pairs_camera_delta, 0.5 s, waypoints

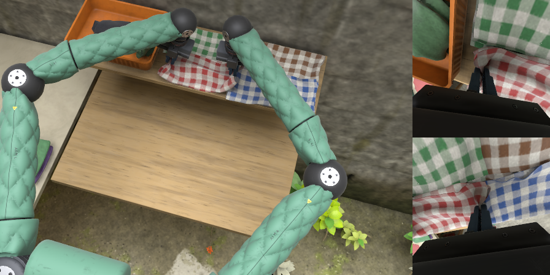R 90 -220 1587, -1 46 89, 96 24 -12, 4. L -122 -266 1625, -24 39 89, 93 35 10, 8. Base. Camera 1705, 1 -46 -89

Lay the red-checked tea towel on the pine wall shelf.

R: position x=-1 y=+0 z=-1 rotation rx=+0.0 ry=+0.0 rz=-0.1 grip=-2 | L: position x=+0 y=+0 z=-1 rotation rx=+0.0 ry=+0.1 rz=+0.0 grip=-3 | base forward=+0 left=+0 turn_left=+0.0
